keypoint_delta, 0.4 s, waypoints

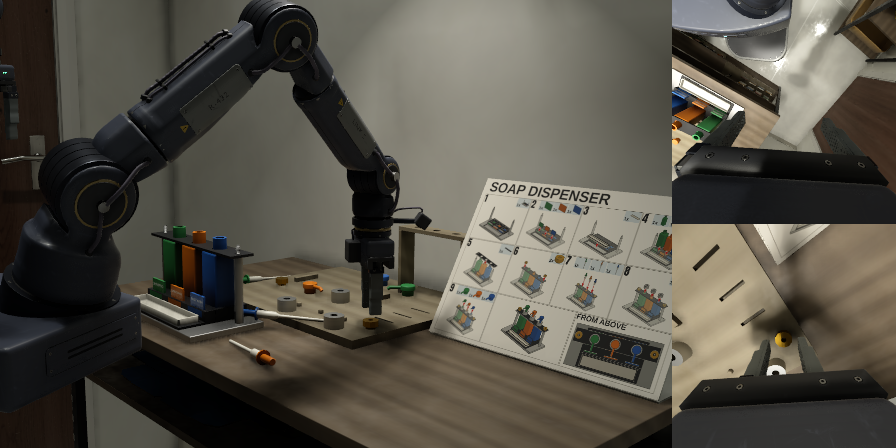R 63 352 1309, 0 100 0, 21 0 -98, 39. L -641 68 1444, 0 100 0, -93 0 37, 110. Base. Camera 1192, 0 16 99, 100 0 0

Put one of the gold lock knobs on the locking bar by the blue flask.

R499528500500500499500500499 L500500500 B500500500
